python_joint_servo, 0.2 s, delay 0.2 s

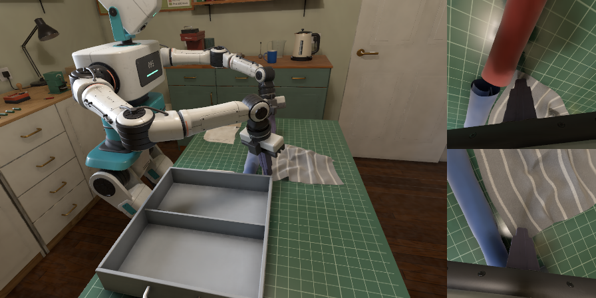R joints 78 40 -79 74 -93 75 -22, 600 -221 24, 16 23 -96, 81 -59 0, 0. L joints 87 14 -95 60 97 -64 -18, 616 18 26, 16 -30 -94, 88 47 0, 0. Torso joints 296. Base. Camera 589 -904 508, -17 85 -50, 98 17 -5
right.servo_j([1.367, 0.703, -1.385, 1.293, -1.629, 1.314, -0.384])
right.gripper.move(0.000)
left.servo_j([1.523, 0.248, -1.666, 1.053, 1.690, -1.121, -0.307])
left.gripper.move(0.000)
torso.move(0.296)
base.move(0.000, 0.000, 0.000)

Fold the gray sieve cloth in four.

right.servo_j([1.372, 0.694, -1.382, 1.272, -1.618, 1.325, -0.427])
left.servo_j([1.521, 0.236, -1.656, 1.025, 1.700, -1.134, -0.347])
left.gripper.move(0.002)
